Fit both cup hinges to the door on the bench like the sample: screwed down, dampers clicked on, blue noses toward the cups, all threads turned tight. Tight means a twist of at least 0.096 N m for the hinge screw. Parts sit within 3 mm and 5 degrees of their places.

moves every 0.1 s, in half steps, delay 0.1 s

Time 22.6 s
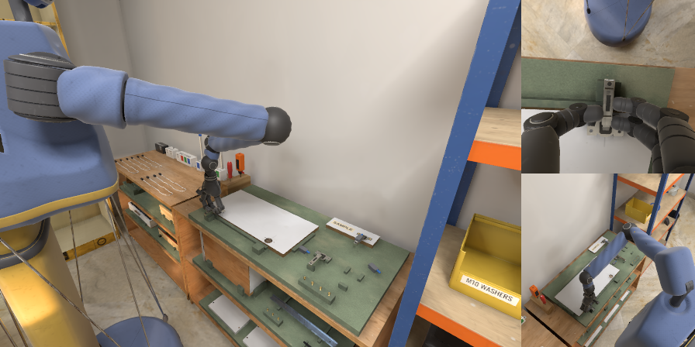C523 R438673529497600503428496569009t500483658i515514660m485514659e506547451

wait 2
Rt500507497i500492495m500493497
R499504502t500502499i500497498m500497499
Rt500499500i500501500m500501500
R500502500t500498500i500502500m500502500
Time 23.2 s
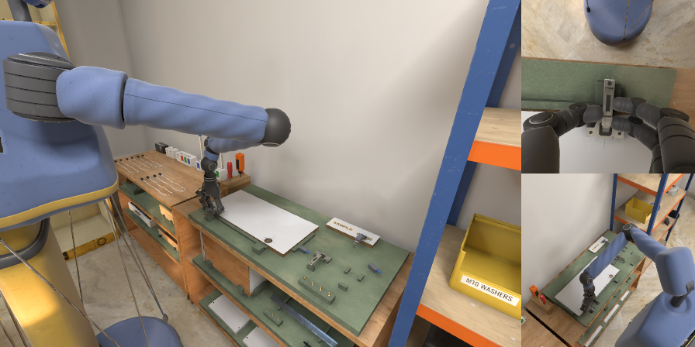C523 R438674529498600504428496569010t500482657i515515660m485514658e506548451

Rt500497500i500503500m500503500
Rt500496500i500504500m500504500
Rt500494501i500509501m500507501
Rt500497501i500509501
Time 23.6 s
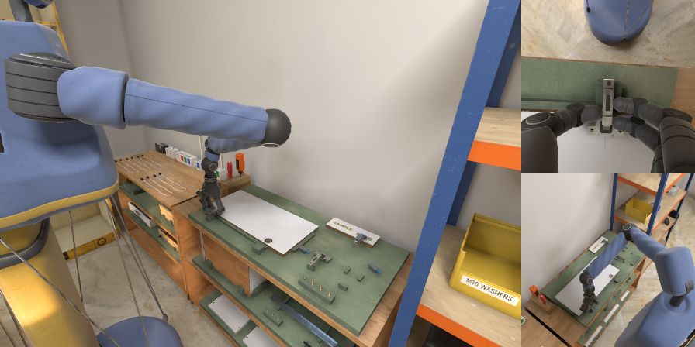C523 R439675529497600503428496569016t500479657i515517660m485518659e506548451

Rt500498501i500508500
R497488501t500497501i500508500m500505501
R500464500t500497500
R511446489504500495500i500501500
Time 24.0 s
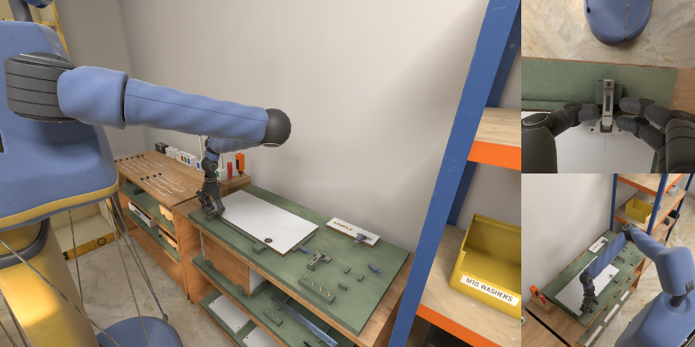C523 R439674529497600503428496569028t500475659i515527660m485524660e506548451

R531442472516500487500i500498500m500501500
R552446455526500481500i500497500e536460405
R569452440530500476500e536464380
R577458437532502470500
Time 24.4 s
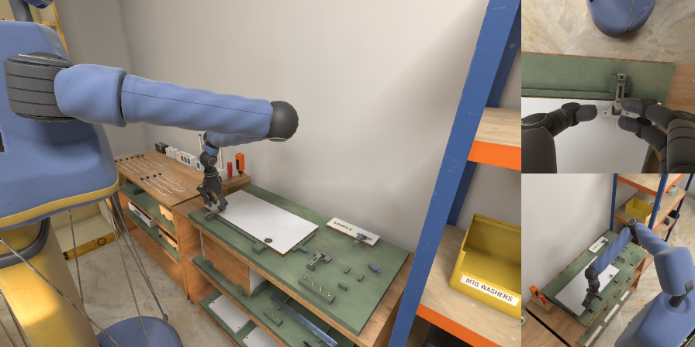C523 R445663524505599514428495569032t500472658i515528660m485526660e511540440

R580468436532502466500
R577478437531502463500
R574484438527502463500e499520350
R573488440521504466500e493516349
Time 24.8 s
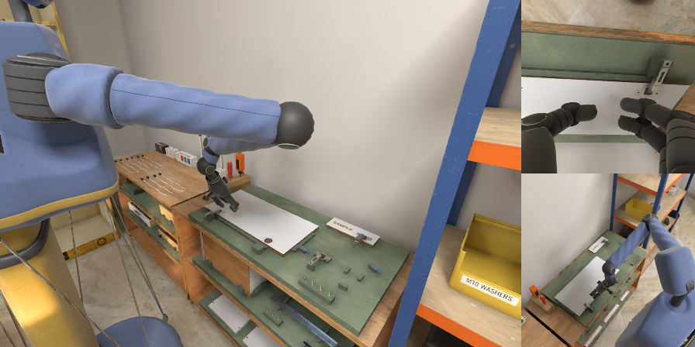C523 R463656511527590535427496568032t500472658i515527660m485526660e516539411

R579490438513506469500e489506352
R584494436505506474500e486498359
R586494437497504481500e485480383
R586498437493504486500e486470405
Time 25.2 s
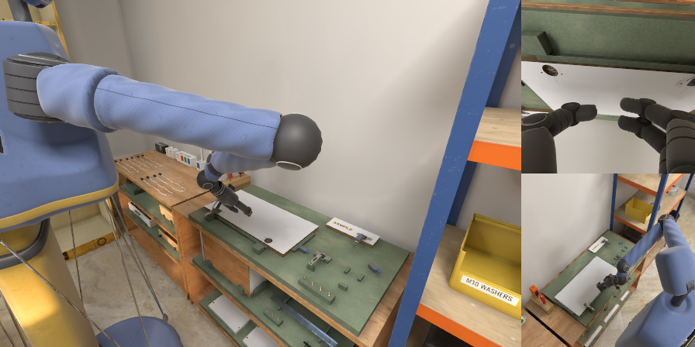C523 R480654498547578542429505571032t500472658i515527660m485526660e514540384

R586496441492506488500e489466424
R585498439491506492500e487466429
R587498439488506497500e488464436
R588500437486504503500e485462444
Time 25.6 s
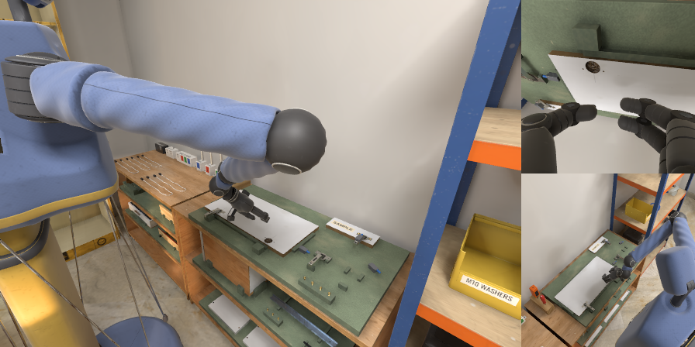C523 R499654484555576535433515572032t500472658i515527660m485526660e512533367

R591502441481504514500
R591506441475504528500
R593508440470502539500e492478477
R594506438469502548500
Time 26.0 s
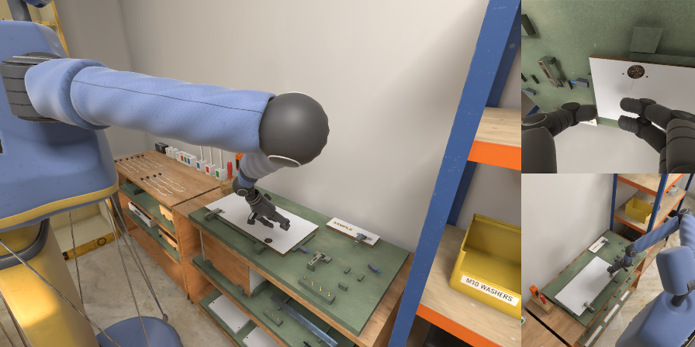C523 R518655471547585524433517572032t500472658i515527660m485526660e509525358

R592506437472502551500
R593498440477502549500
R589494440482502538500e509482524
R579494447486502527500e508488523
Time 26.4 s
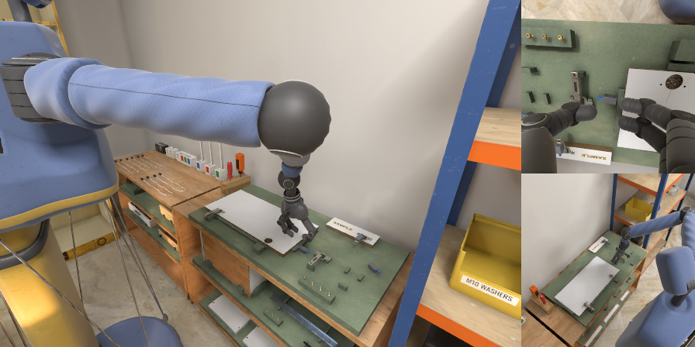C523 R538658457515599507428506570032t500472658i515527660m485526660e509521356

R559504458491500516500e508500523
R538516473494500508500
R516530487
R503530497
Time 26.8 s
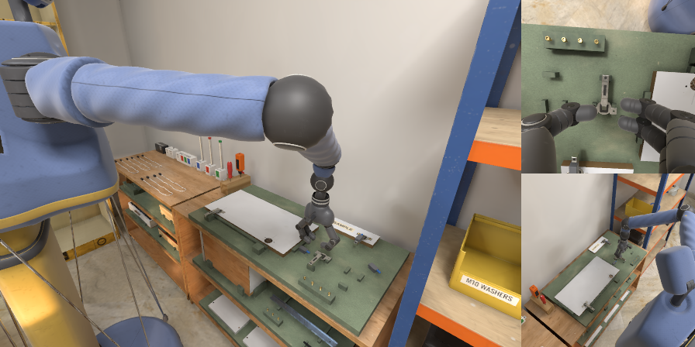C523 R551659447501600501428500570032t500472658i515527660m485526660e511520360

R496520500
hold
hold
R497496501
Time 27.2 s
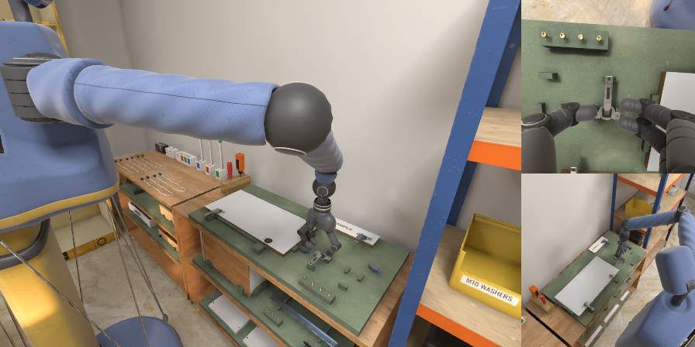C523 R552664447501600500428500570032t500472658i515527660m485526660e511522362

hold
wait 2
R498514499t500501500i500499500m500499500
R498530499502500501500t500503499i500497499m500497499
R496538498t500501500i500499500m500498500
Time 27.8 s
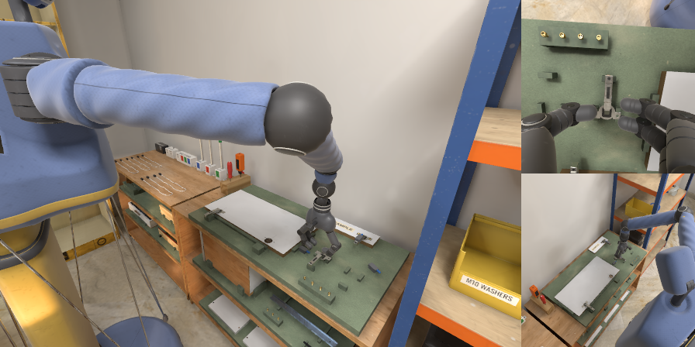C523 R552665447501600500428501570032t500472658i515527660m485526660e511523362

R496536498t500505498i500495498m500495498
R497532501500500500500t500501500i500499500m500499500
R497526501t500505498i500495498m500496498e505512519
R496514500t500498501i500501501m500502501e504508515
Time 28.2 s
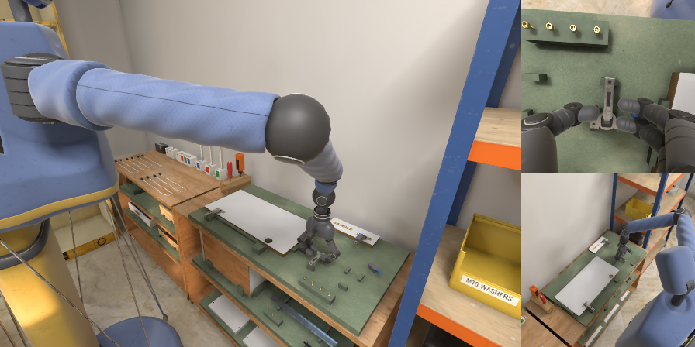C523 R552673446500600501428499570024t500476657i515523659m485522659e511528364

hold
hold
Rt500504501i500497501m500496501
Ri500496500
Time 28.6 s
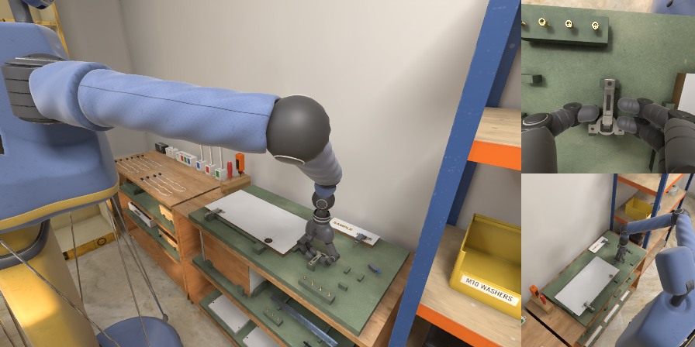C523 R552676446500600501428500570027t500475658i515524660m485524660e512528365

Rt500505500i500495500m500495500
Rt500504500i500495500m500495500
Ri500495500m500495500
Rt500503500i500495500m500495500
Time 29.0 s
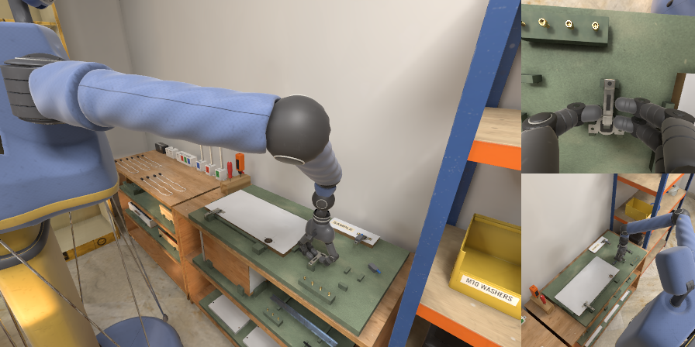C523 R552676446500600501428500570016t500480658i515519660m485518660e512528365

Rt500498500i500495500m500499500
Rt500501499i500499499m500498499
Rt500506496i500496497m500495497
Rt500511494i500494496m500492495
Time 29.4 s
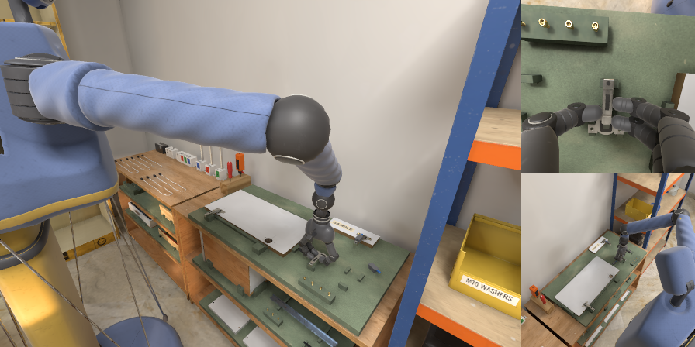C523 R552676446500600501428500570013t500480659i515515660m485516661e512528365

Rt500511494i500492496m500491495
R497496501t500511495i500491496m500490496
hold
hold
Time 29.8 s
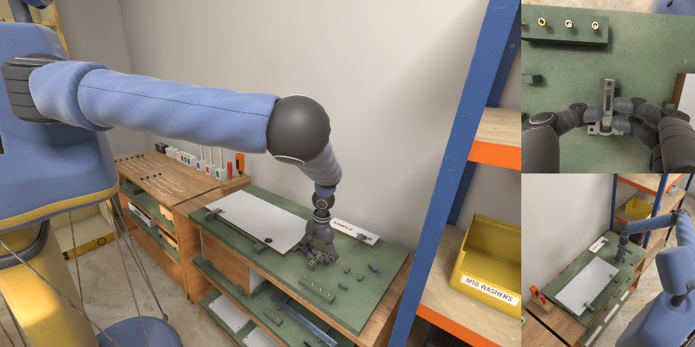C523 R552676446500600501428499570010t500483657i515515659m485515659e512528365

hold
R497472501
R496448500
R484436502
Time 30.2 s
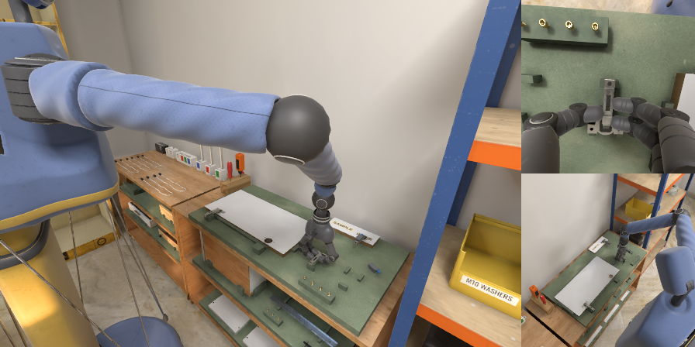C523 R552674446500600501428499570009t500483658i515515660m485514660e512527364

R467438506
R439446511
R416456514501500503500e493486480
R402468517e494490482
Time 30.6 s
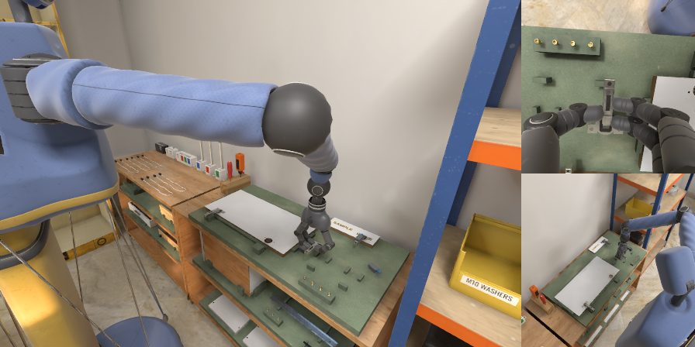C523 R545662448500600501428500570009t500483658i515515660m485514660e510522359

R397478517e496498489
R393490517501502503500e497506492
R394490520
R390500518501500503500
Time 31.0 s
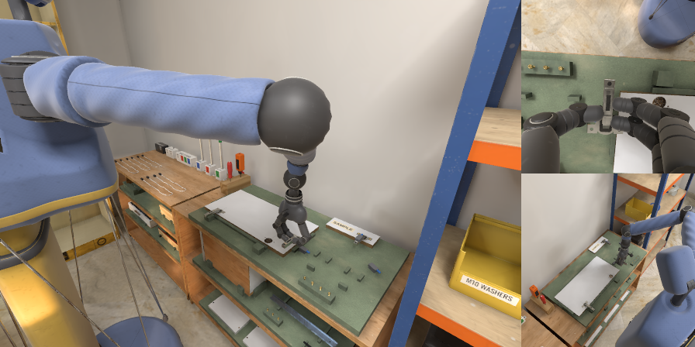C523 R524657451500600502429498570009t500483658i515515660m485514660e509520356

R394500520
R393508517500500504500
R397510517e506514516
R411514514501500503500
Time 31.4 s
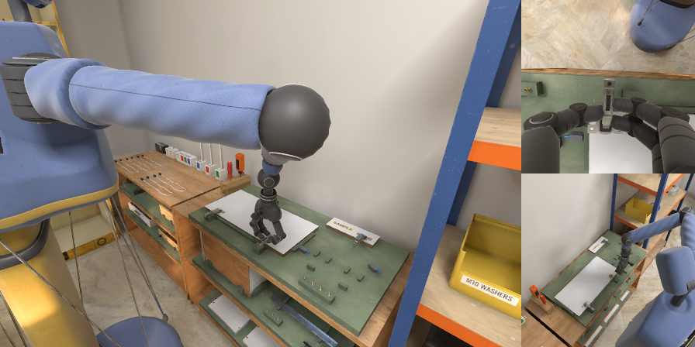C523 R502658455499600502429497570009t500483658i515515660m485514660e509523357

R431518514
R462526512
R487530510
R498520504
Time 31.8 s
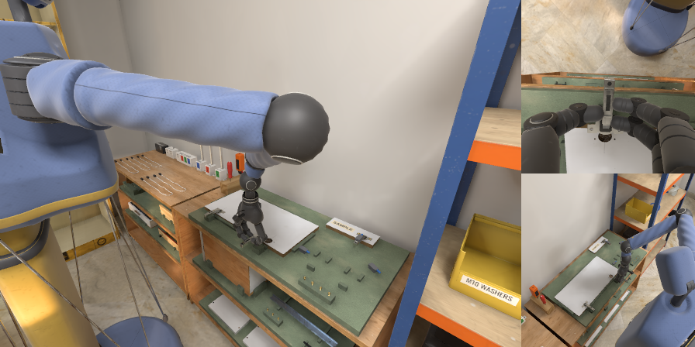C523 R488663458498600503429497570009t500483658i515515660m485514660e511527363

R499504502502500501500
hold
hold
hold
